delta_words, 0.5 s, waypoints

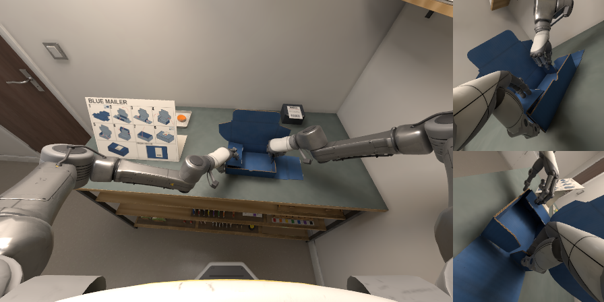R 229 656 510, 4 95 31, -99 -1 16, 0, tips 17 43 134, 18 55 136, 7 48 68, -11 47 60. L 13 634 443, 24 93 29, -64 38 -67, 68, tips 12 -9 134, 26 -93 135, 7 -95 136, -11 -43 71. Base. Head 0 50. Camera 701, 0 77 64, 100 0 0

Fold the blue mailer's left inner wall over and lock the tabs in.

R down 3 away 1 tipaway 0t503537481i507465481m500500500r500499500 L left 7 down 4 away 15 tipaway 1 cw 18 close 2t500499500i500500500m500504500r500500500 B500500500
